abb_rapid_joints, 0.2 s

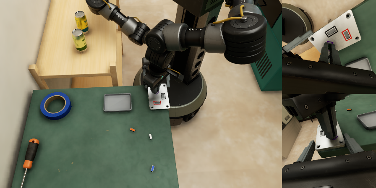R joints 65 -8 -117 97 27 -54 -111, 438 258 14, 57 76 -31, 80 -60 0, 80. L joints 106 38 -119 118 -67 2 85, 461 272 24, 0 0 -100, 99 14 0, 7. Torso joints 691. Camera 859 633 816, -36 -41 -84, -76 65 1
T_ROB_R: MoveAbsJ [65.3,-7.5,-116.9,96.7,26.6,-53.8,-111.1], vmax, fine, tool0;
T_ROB_R: g_MoveTo 79.7;
T_ROB_L: MoveAbsJ [105.9,38.2,-119.2,118.1,-67.1,2.3,85.4], vmax, fine, tool0;
T_ROB_L: g_MoveTo 6.7;
Set_torso [690.9];

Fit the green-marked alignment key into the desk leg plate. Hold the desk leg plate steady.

T_ROB_R: MoveAbsJ [65.3,-7.5,-116.8,96.6,26.5,-53.8,-111.0], vmax, fine, tool0;
T_ROB_R: g_MoveTo 66.0;
T_ROB_L: MoveAbsJ [105.5,38.2,-119.3,117.9,-67.0,1.9,85.2], vmax, fine, tool0;
T_ROB_L: g_MoveTo 0.0;
